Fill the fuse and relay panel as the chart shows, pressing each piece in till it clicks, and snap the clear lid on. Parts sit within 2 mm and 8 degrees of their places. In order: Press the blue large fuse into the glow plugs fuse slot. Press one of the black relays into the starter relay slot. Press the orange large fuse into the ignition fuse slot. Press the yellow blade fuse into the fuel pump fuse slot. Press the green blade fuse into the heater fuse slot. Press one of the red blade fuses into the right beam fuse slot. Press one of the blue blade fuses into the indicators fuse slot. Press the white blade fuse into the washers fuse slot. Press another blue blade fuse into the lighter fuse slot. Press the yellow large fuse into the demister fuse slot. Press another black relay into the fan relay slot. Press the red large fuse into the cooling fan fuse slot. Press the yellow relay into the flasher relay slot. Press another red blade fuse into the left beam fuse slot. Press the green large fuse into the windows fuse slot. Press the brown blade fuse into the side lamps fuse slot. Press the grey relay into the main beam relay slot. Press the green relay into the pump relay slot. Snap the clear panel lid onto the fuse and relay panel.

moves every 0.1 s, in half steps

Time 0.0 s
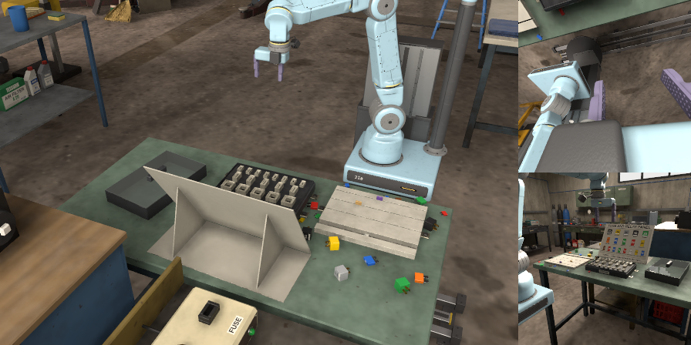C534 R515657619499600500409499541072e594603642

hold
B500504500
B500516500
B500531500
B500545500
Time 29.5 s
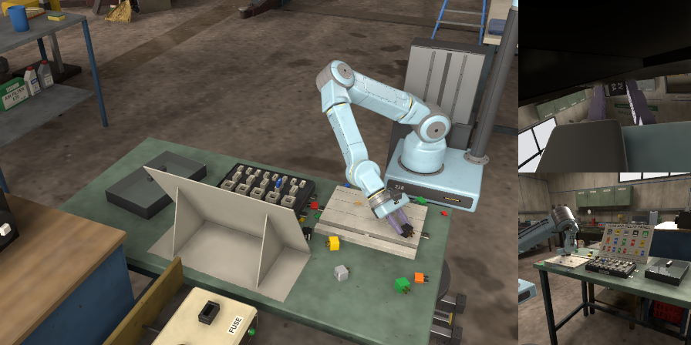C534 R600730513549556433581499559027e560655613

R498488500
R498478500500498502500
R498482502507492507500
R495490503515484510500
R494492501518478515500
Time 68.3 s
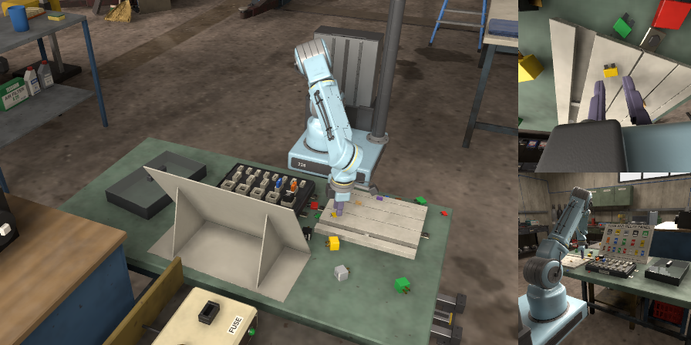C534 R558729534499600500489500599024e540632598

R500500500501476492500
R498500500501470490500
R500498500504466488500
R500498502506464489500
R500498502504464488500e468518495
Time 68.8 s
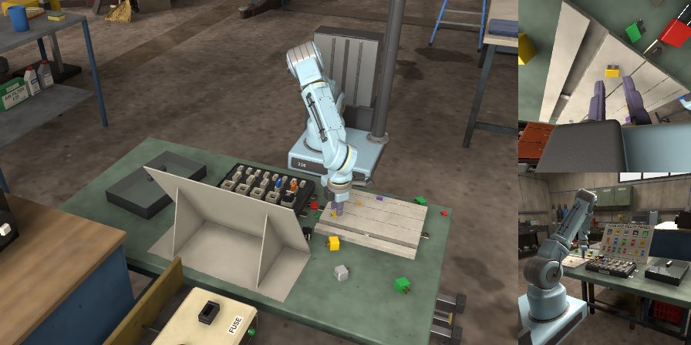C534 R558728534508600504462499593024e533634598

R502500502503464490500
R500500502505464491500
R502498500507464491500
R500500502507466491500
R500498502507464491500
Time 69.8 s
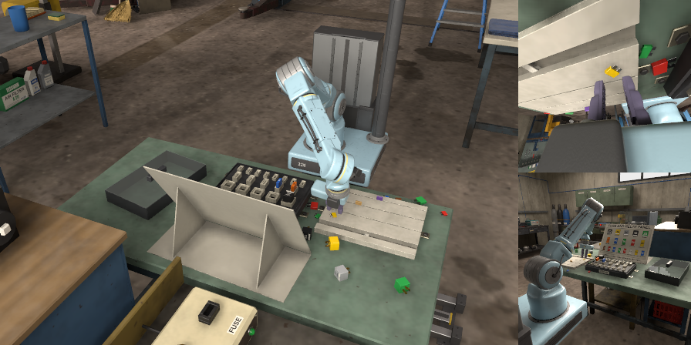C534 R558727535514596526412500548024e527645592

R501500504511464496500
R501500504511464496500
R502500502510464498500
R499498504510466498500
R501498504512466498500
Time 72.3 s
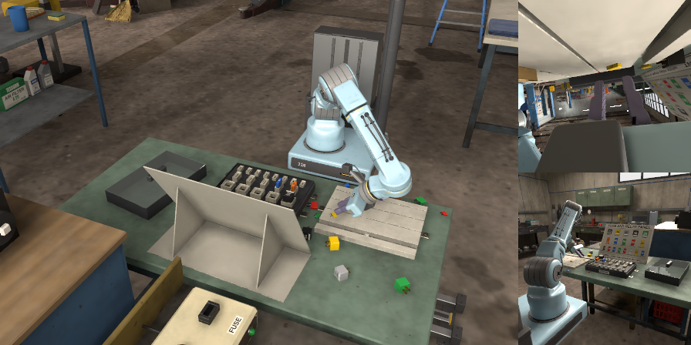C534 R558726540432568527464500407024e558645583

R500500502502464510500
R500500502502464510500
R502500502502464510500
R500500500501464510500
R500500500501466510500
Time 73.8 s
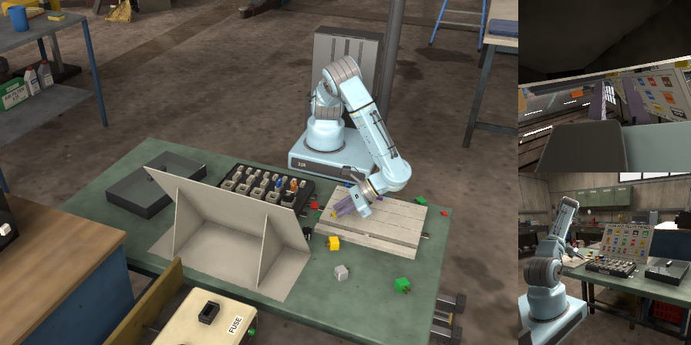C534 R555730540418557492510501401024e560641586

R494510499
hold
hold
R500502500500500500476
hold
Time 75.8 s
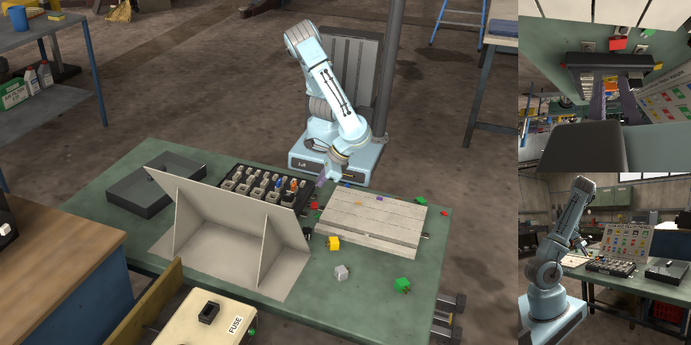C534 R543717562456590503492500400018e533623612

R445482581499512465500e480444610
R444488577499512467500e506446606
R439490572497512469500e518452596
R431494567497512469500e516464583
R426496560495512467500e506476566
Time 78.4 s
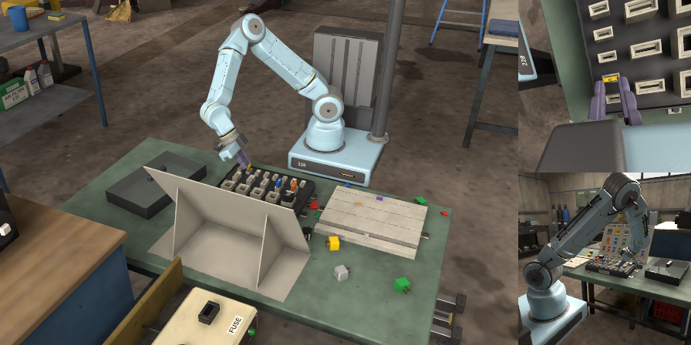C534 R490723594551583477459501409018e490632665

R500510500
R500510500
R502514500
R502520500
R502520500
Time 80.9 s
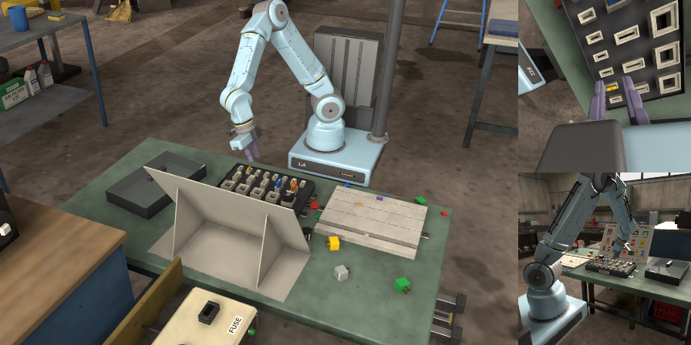C534 R498712587528594482446500416023e509617657

R568486437511512518500
R573492434510510516500
R575498434508508513500
R573500432506506511500
R575504432507506509500
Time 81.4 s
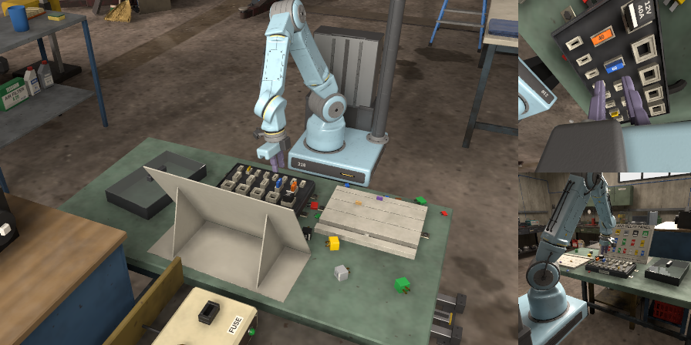C534 R518711569515598488439500421023e523613641

R575508432507506509500
R573514434507506509500
R572522436507506509500
R568536439509506509500
R561552446508506511500
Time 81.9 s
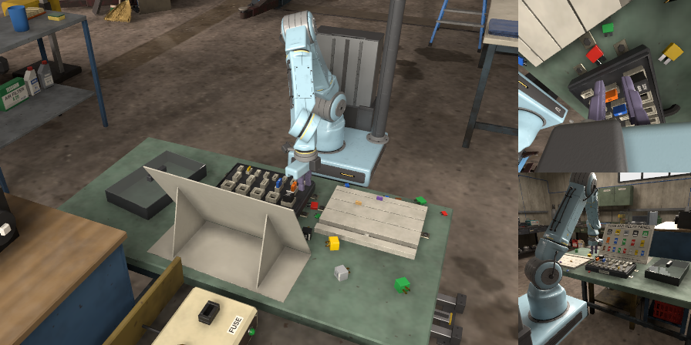C534 R537717552506600495435501424023e530618622

R551562455508508511500
R538562465507506509500
R524550477505504507500
R514532488503504505500
R507514495
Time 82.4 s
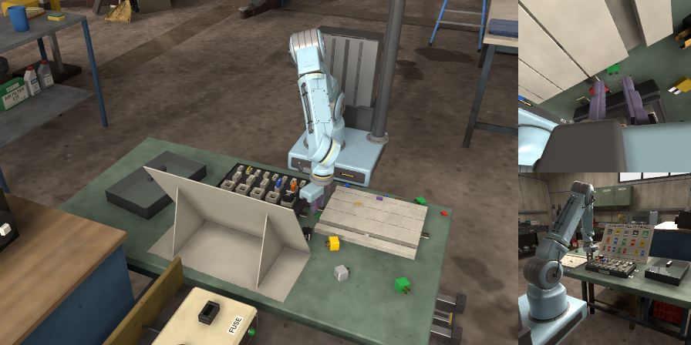C534 R545730545500600501431500428023e536626606

hold
hold
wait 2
R498504498500498500500
R498508498
R498516498
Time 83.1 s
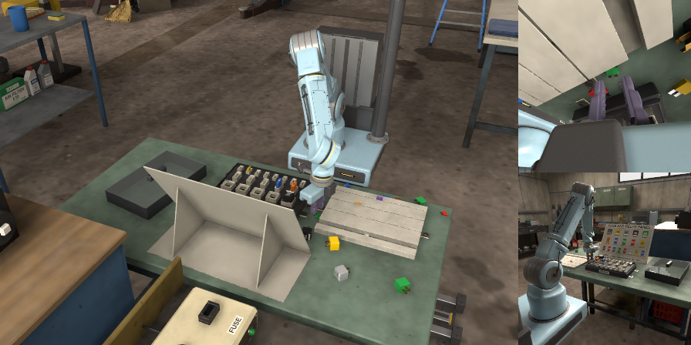C534 R545731544500600501431500427023e536627605

R500522500
R500522500
R500518500
R500512500
R500506500
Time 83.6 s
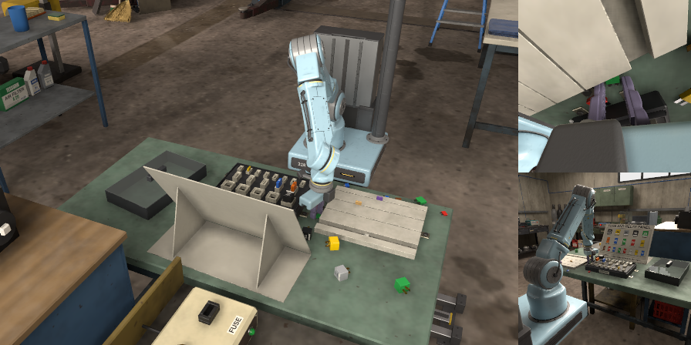C534 R544736544500600501431500427023e535629602

hold
hold
R500500500500500500477
hold
hold
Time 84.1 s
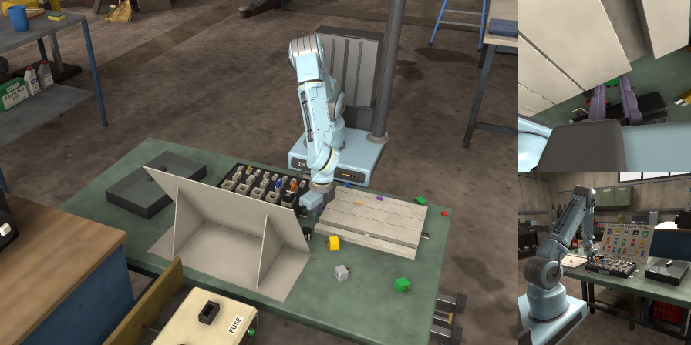C534 R544736544500600501431500427018e535629602

hold
hold
hold
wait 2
R500478500
R502460498500498500500
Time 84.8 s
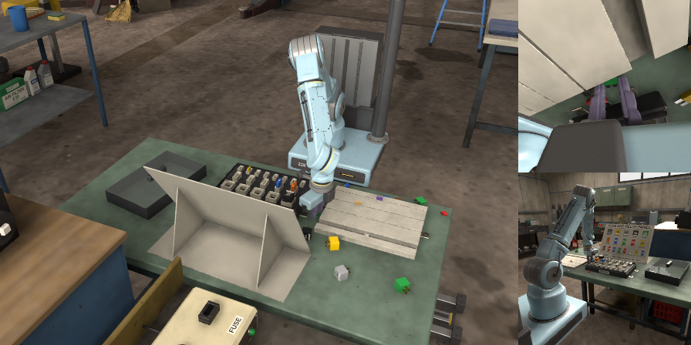C534 R544735544500600501431500427018e536629603

R509462495500488500500
R518480490500478500500
R533490483502472500500
R546494478502468500500
R541498480502468500500
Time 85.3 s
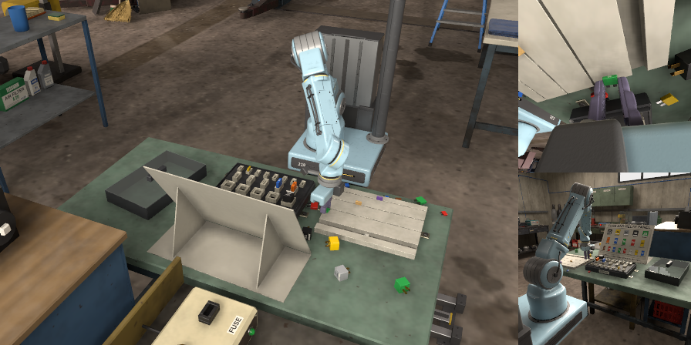C534 R551729541499600501448501415018e538628603

R528502488500474500500
R513510494500486500500
R505516497e493512491
R500516500
R498512502500500500510
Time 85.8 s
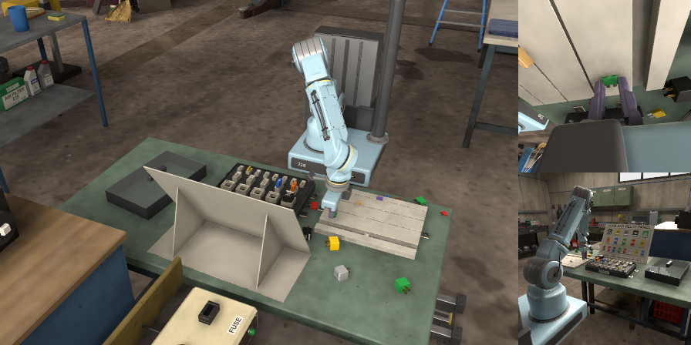C534 R555731539499600502458501409018e538631600

R500506500500498500505
hold
hold
R500502500
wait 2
R502496502
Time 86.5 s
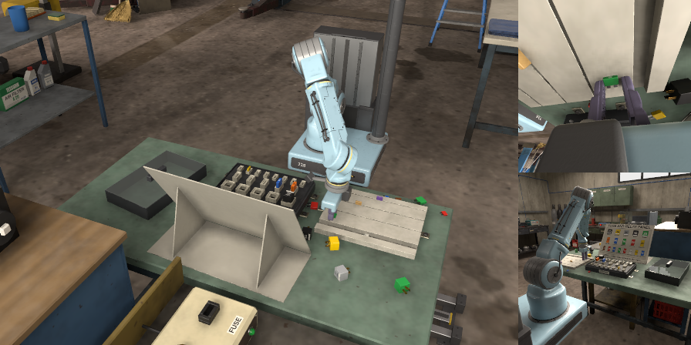C534 R555732539499600501459501409023e538631600

R501492504500500502500
R502490502503500509500
R502492500508500517500
R502494498512500526500
R504492499515500533500
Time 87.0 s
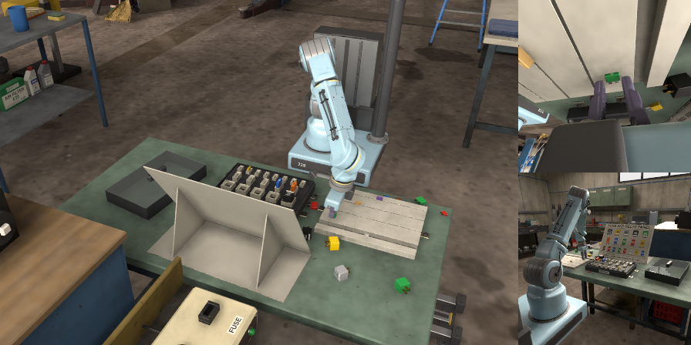C534 R555730539487599507459501409023e544630598

R507492497515500535500
R509492497515500535500
R508492499515500533500
R510492498515498535503
R510492498515498535500
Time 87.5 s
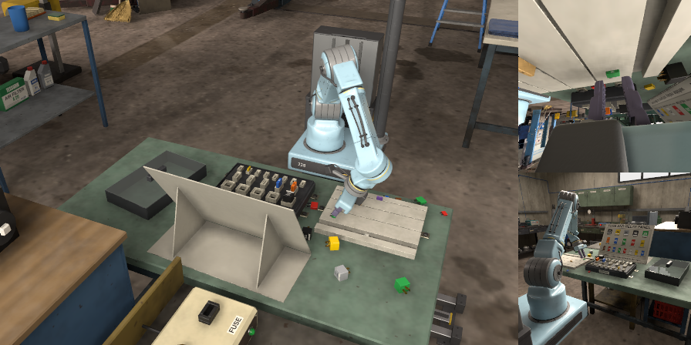C534 R557728539458588520459501409025e560635591

R510492498515500535500
R509494497513500534500
R507494497513498534500
R506494499515498533500
R504494499516500531500
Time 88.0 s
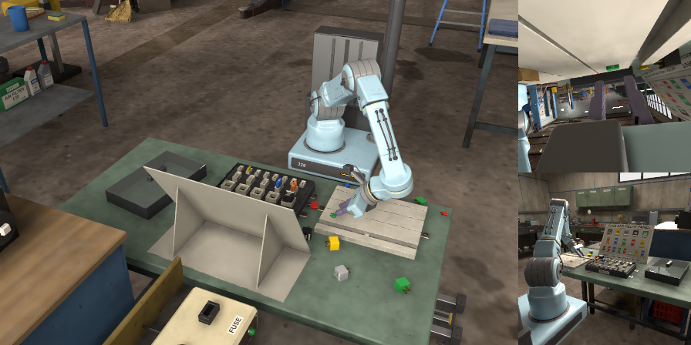C534 R560726538433568530459500409026e576643586

R504496499511500524500
R502498500506500515500
R500498502
hold
hold
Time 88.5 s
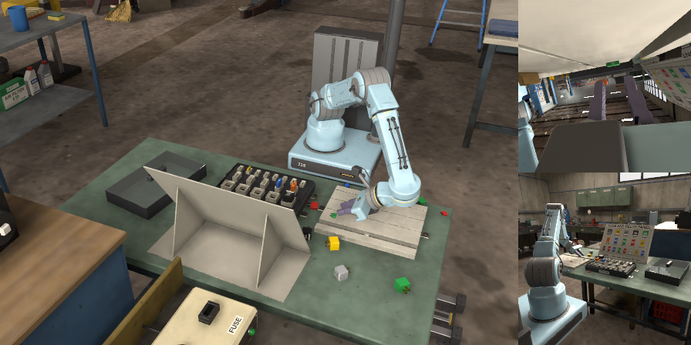C534 R560725538425557534459500409026e582647584

R490512501500498500500
R480524501
R479526503
R487518504
R495510503
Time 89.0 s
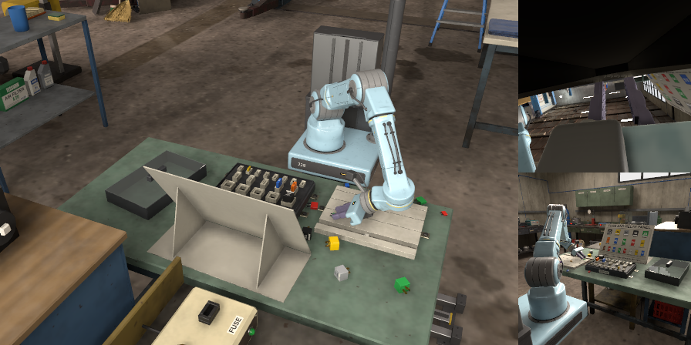C534 R557730539425557533460500409026e580649582

R498506500
R500502500
hold
R500500500500500500474
R500500500
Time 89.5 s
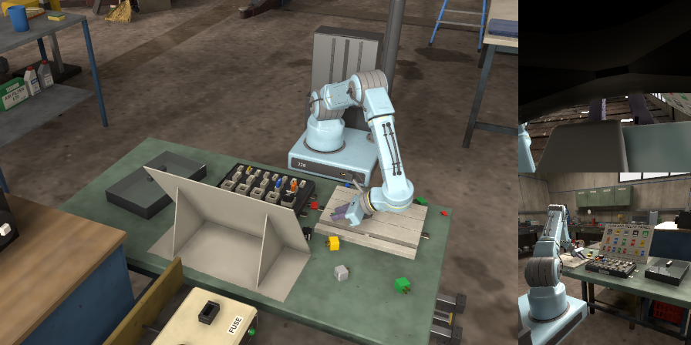C534 R556731539425557533460500409025e580649582

hold
hold
hold
hold
hold
hold
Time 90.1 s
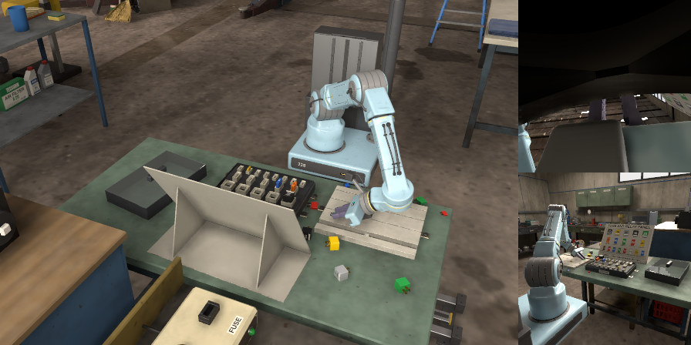C534 R556731539425557533460500409018e580649582

R500488500
R500476500
R495472505496500489500
R488472510491500478500
R483470518486500470500
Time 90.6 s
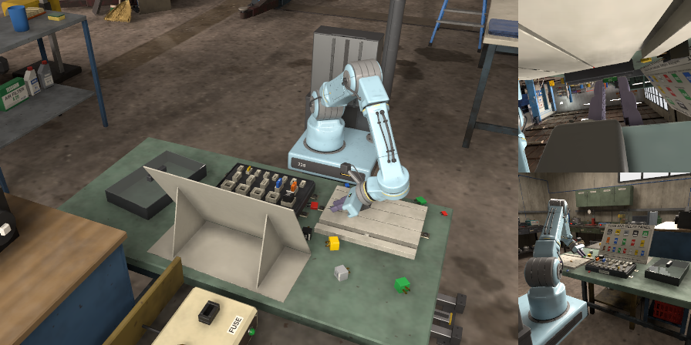C534 R555724540431566530460500408018e576642586

R481468519485500465500e430434546
R476468527485502465500
R469468532485502465500
R464470537485500465500
R458470540485500463500
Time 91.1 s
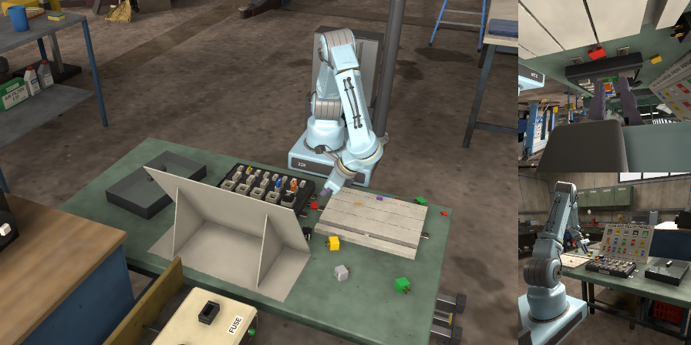C534 R547716549457588519460500408018e558625602

R452472548485502463500
R448472553485502465500
R445476557485502465500
R442480560485500463500
R441488560485500463500
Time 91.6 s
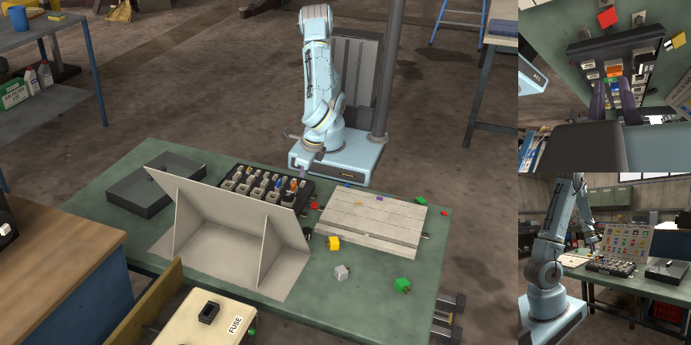C534 R532710564488599506460500409018e543612624

R441496558485502465500
R446506553487502466500
R450514549485500465500
R455520544485500465500
R462522541485502465500
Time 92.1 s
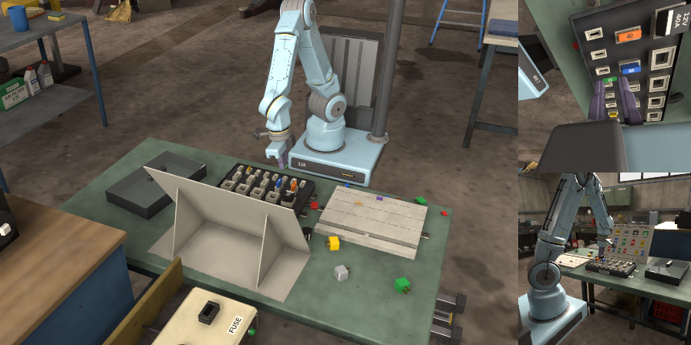C534 R518712577519598492459500409018e531610640

R469526534485500465500
R472528528485500465500
R478528523485500465500
R483528518485500465500
R488520512490500474500
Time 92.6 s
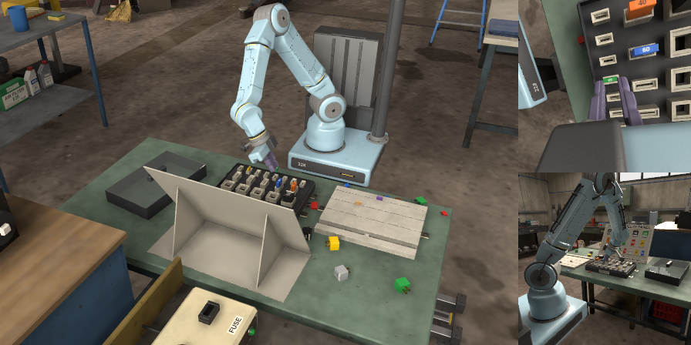C534 R512720584548585479459501409018e510618648

R493512507494502485500
hold
hold
hold
R498510500500498502500
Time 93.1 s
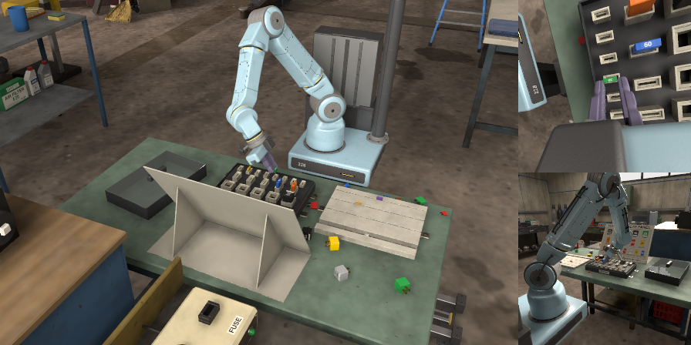C534 R512721584552583477459501409018e505621650

R498518498
R500518498500500502500
R500512500
R500508500
R500510500
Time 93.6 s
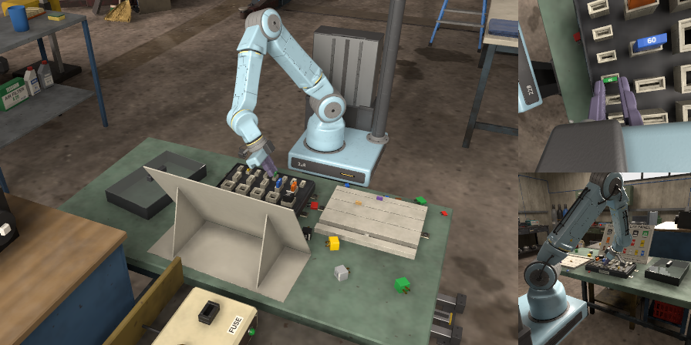C534 R511724584551583477459500409018e503623649

R500514500
R502520500
R502520500
R502520498
R500510498
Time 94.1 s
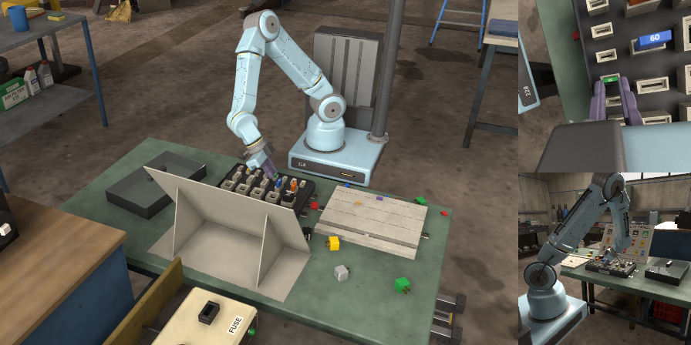C534 R511726584551582476459499409018e502624648

R500506500
R500504500
hold
hold
R500504500500500500510
R500504500500500500508
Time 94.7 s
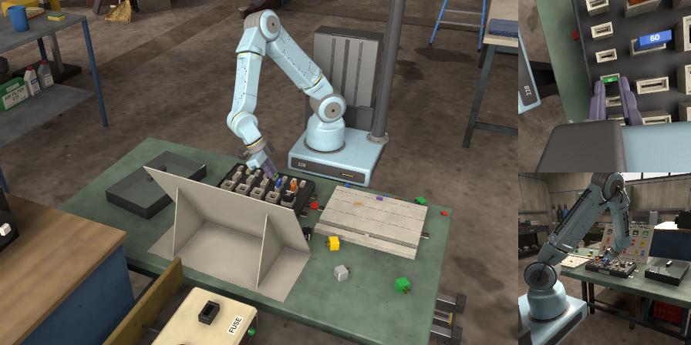C534 R511726584551583477459499409018e502624648

hold
hold
R502500498
R502496500
R502486500
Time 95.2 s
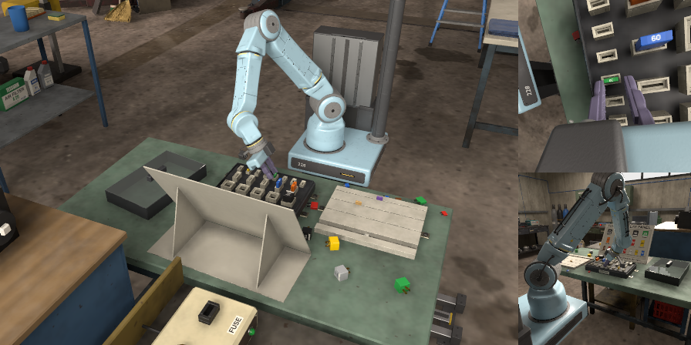C534 R512726584551583477459500409026e502624648

R500474502
R502472500502506502497
R504478501503516507500
R508486499506526511500
R510490499508530511500
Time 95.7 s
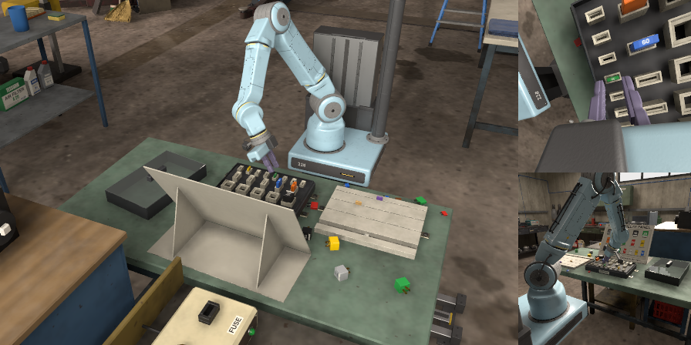C534 R513720584543586473447500415023e510617650

R514490500508532511500
R516492500508532511500
R520494499508534511500
R524496500510534512500
R526496502511532510500
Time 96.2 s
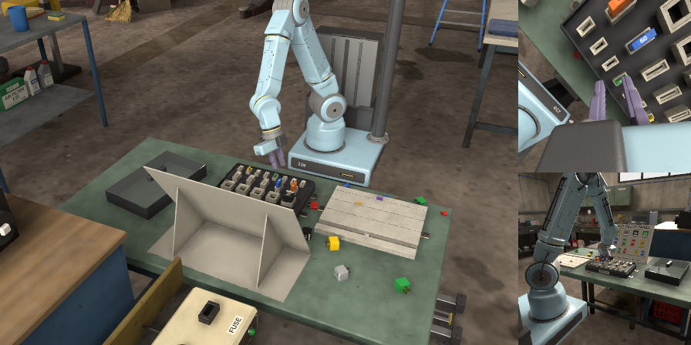C534 R518718584525592470423500436023e525610649

R530498500511532510500
R533502499513532508500
R535502499513532508500
R535504499513532508500
R534508501513534506500
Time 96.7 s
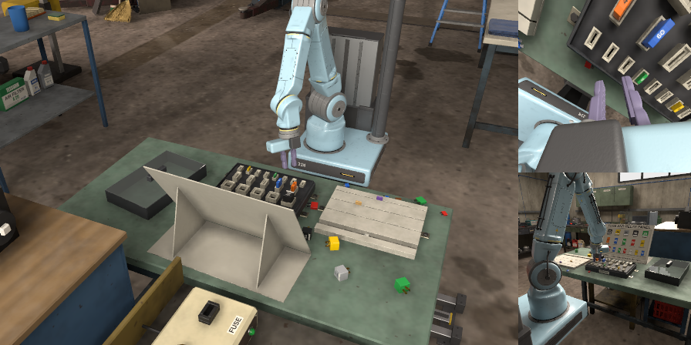C534 R527719584510596476408500462023e540606645

R533510499513534506500
R530510500514534504500
R528510500516532504500
R524512500516534502500
R522512499514534502500
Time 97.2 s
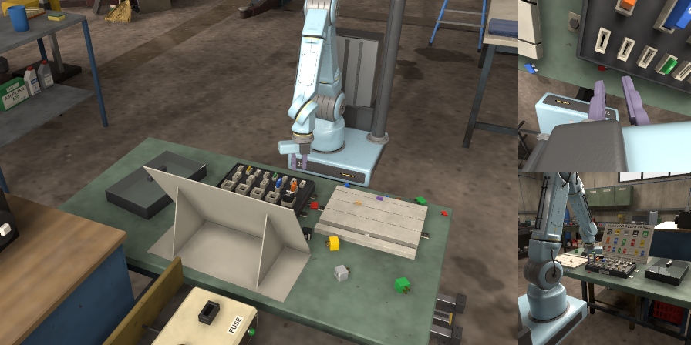C534 R535722584501599487400500492023e549606638

R518512501514534502500
R514512500516532500500
R512514500514532498500
R508512499512528498500
R506506499508518499500
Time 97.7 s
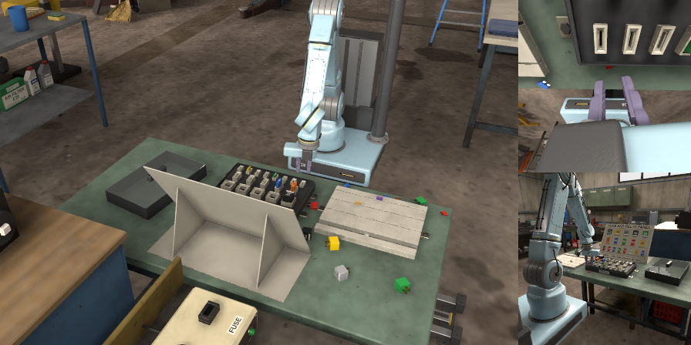C534 R538725584500600499402500520023e552608631

R502504500504510501500
hold
hold
hold
R500504500
R500512500
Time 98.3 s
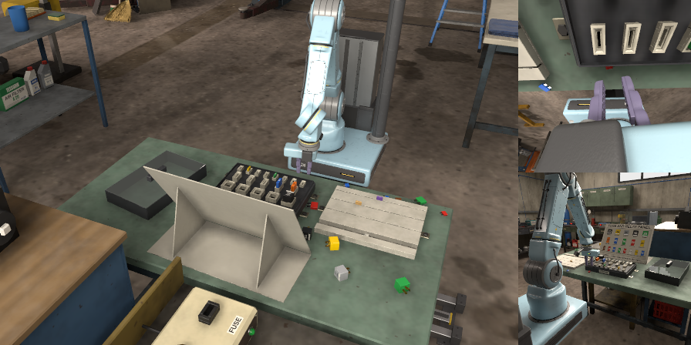C534 R538726584499600500403499523023e552608630

R500530500
R500546500
R500548500
R500538500
R500522500
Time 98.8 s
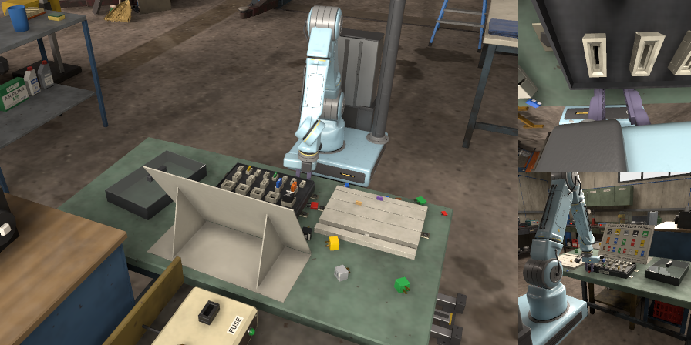C534 R538736584499600500403499523023e550613621

R500508500
hold
R500500500500500500477
hold
hold
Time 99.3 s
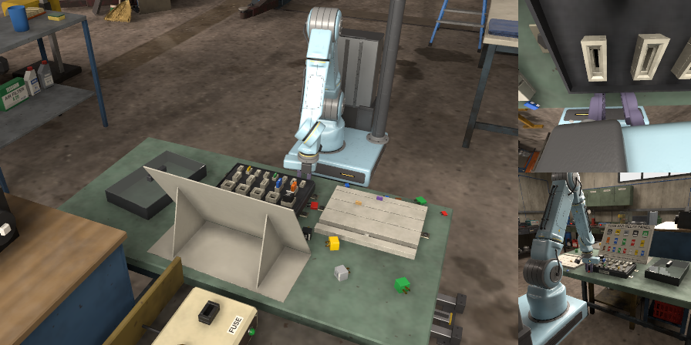C534 R538737584499600500403499523019e549613620

hold
hold
hold
hold
hold
R500482500
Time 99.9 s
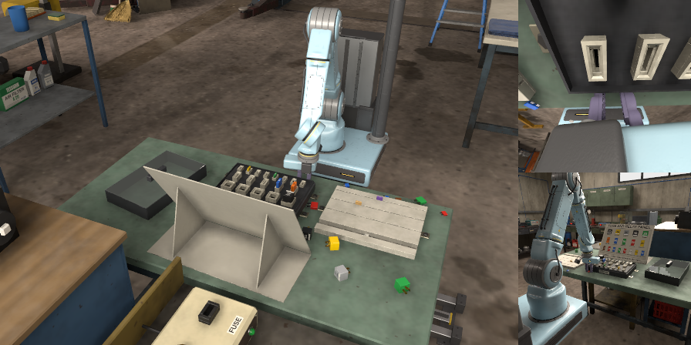C534 R538736584499600500403499523018e549613620

R500464500
R500450500
R502446498
R510452487500504500500
R521464471500508500500
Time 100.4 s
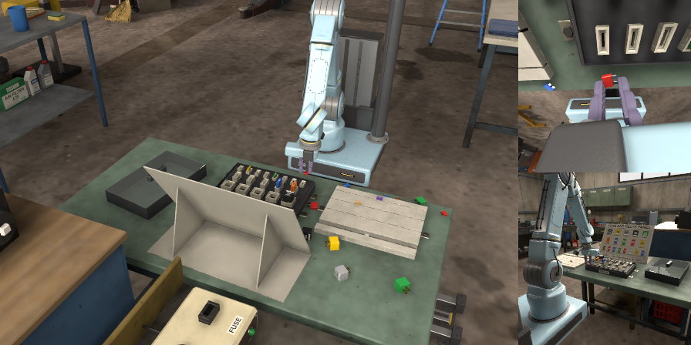C534 R540723582499600500403499525018e553608630

R533478452502510500500
R543484440502510500500
R549494430500508500500
R549504428500508500500
R551512431500508500500
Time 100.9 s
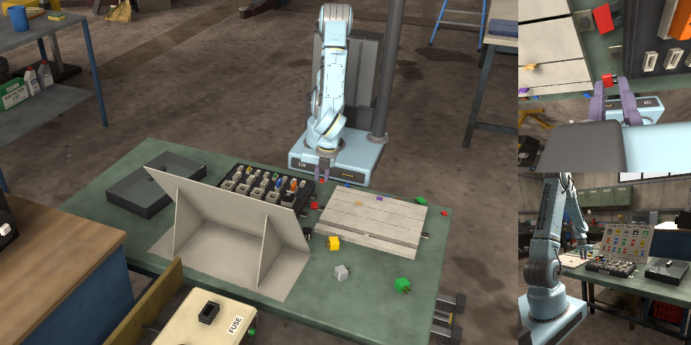C534 R552721565499600501406499533018e558611622

R548518432500506500500
R546524438500508500500
R541528443500508500500
R531528458500508500500
R518526472498508500500
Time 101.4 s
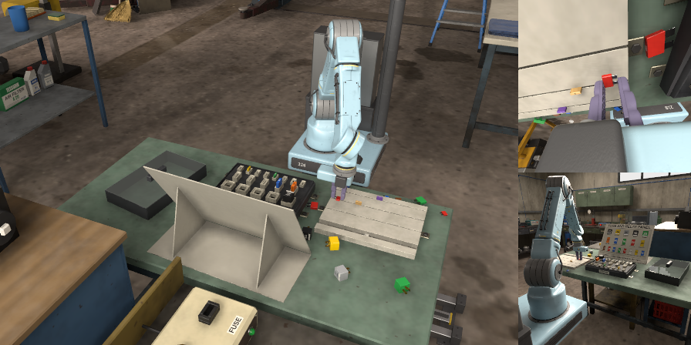C534 R562728551499600502408498540018e563619609

R508524487
R503520496
R500516500
R500512500500500500510
R500506500500500500505
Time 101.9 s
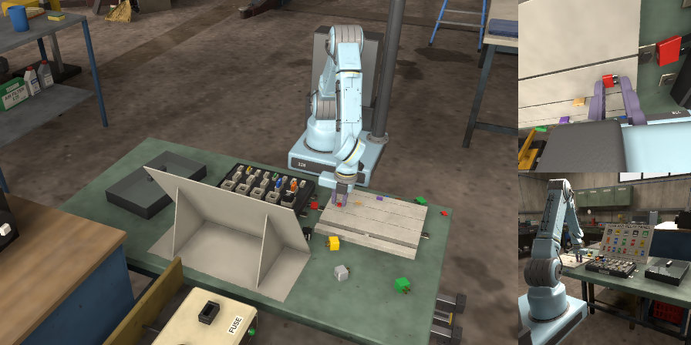C534 R563732550499600501409499541023e564622605

hold
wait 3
R500496500
R502490500
R502482498
R502478498502498500500
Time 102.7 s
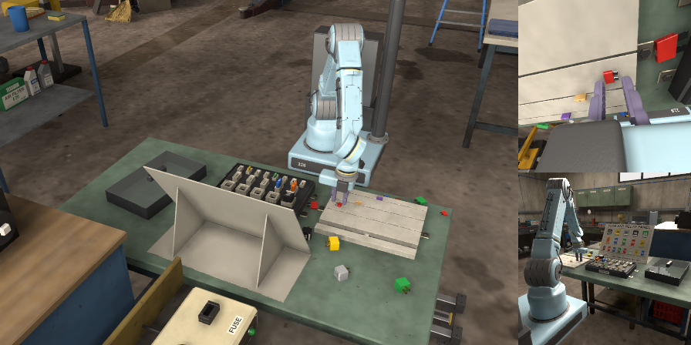C534 R563730550499600501409499541023e564621606

R500484500507490497500
R500492500513480494500
R500498500517472494500
R502498500517468494500
R502498500519468495500
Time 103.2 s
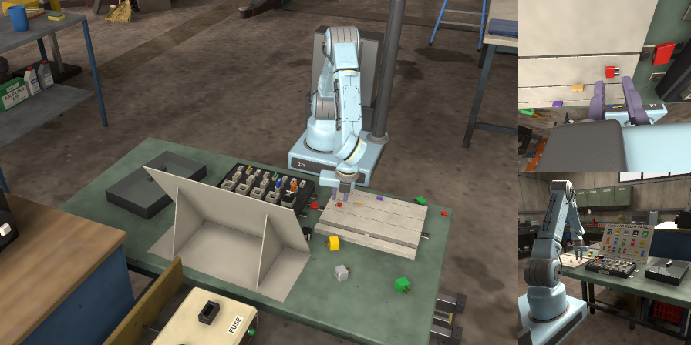C534 R564728550502599514402499519023e561623604

R500498500519470497500
R502500500518470499500
R502498502520468499500
R502498500520468499500
R504498501520468501500
